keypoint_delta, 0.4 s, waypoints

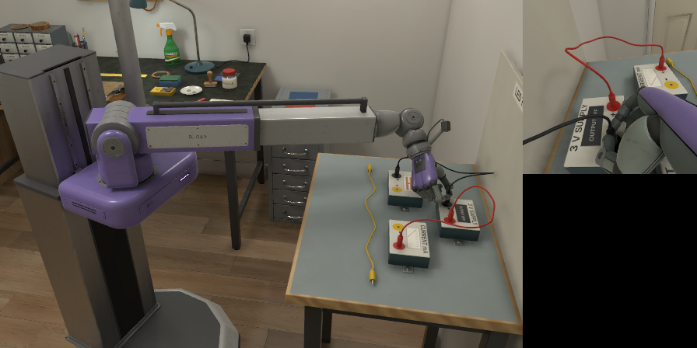R 464 748 1050, 65 72 -25, -46 11 -88, 0, tips 19 37 104, 19 57 103, 7 32 78, -8 29 70, -16 31 61. Base. Camera 800, -2 53 85, 100 3 0

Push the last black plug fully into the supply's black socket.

R501511502499502499499502499t503525480i506477480m500499495r500499495l500500498 B500500500
